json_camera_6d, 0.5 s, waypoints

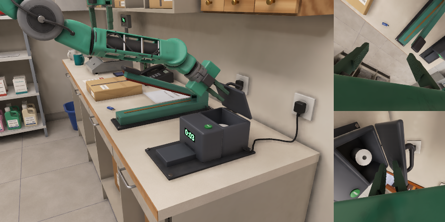R 203 -47 929, 75 54 38, 59 -81 -2, 18. L -283 -371 1171, 2 93 37, 77 22 -59, 104. Base. Camera 1359, -2 -93 -37
{"right": {"position": [0.203, -0.047, 0.929], "rotation": [-0.293, -0.242, 0.925, 0.590, -0.807, -0.025], "gripper": 0.018}, "left": {"position": [-0.283, -0.371, 1.171], "rotation": [0.634, -0.304, 0.711, 0.773, 0.221, -0.595], "gripper": 0.104}, "base": [0.000, 0.000, 0.000]}

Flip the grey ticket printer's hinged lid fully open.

{"right": {"position": [0.251, -0.065, 0.945], "rotation": [-0.293, -0.241, 0.925, 0.591, -0.806, -0.023], "gripper": 0.018}, "left": {"position": [-0.282, -0.371, 1.171], "rotation": [0.634, -0.303, 0.711, 0.773, 0.220, -0.595], "gripper": 0.104}, "base": [0.000, 0.000, 0.000]}
